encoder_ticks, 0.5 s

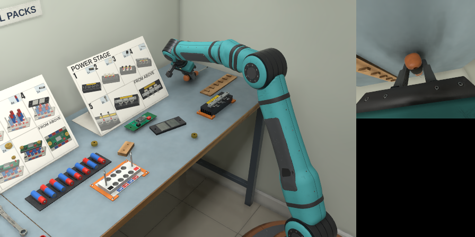R joints -28 26 80 -37 66 86, 902 306 31, 42 -41 -81, 70 71 0, 33. Camera -718 566 850, 83 -10 -55, -13 -99 -1
1730,2349,2961,1622,2799,3028,33

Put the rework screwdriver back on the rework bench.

1730,2352,2973,1617,2788,3038,23
